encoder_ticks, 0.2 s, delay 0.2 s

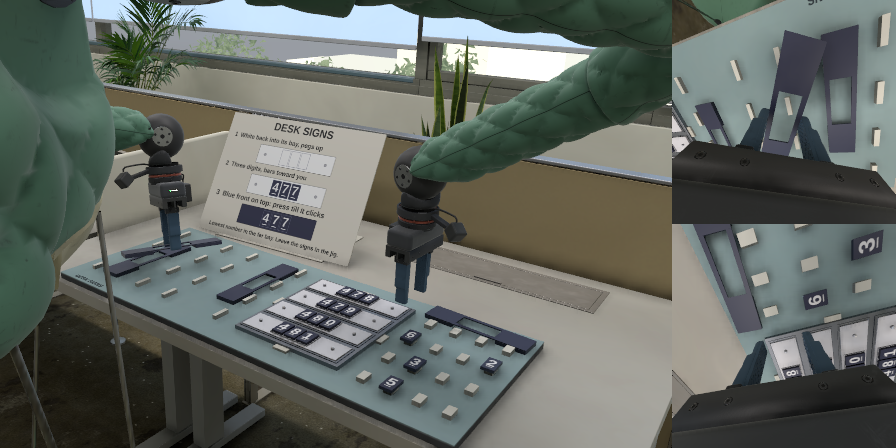R joints 72 76 -109 115 68 -59 -12, 556 -485 77, 0 0 -100, -84 54 0, 51. L joints 64 27 -90 92 77 -77 9, 705 -15 77, -17 -11 -98, 82 54 -21, 42. Torso joints 818. Camera -483 -435 560, 94 8 -34, 9 -100 3
2872,2912,807,3352,2827,1374,1910,51,2772,2352,1022,3099,2928,1175,2148,42,818

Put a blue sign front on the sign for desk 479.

2875,2978,805,3298,2875,1402,1795,51,2792,2225,969,3087,2881,1143,2045,36,818
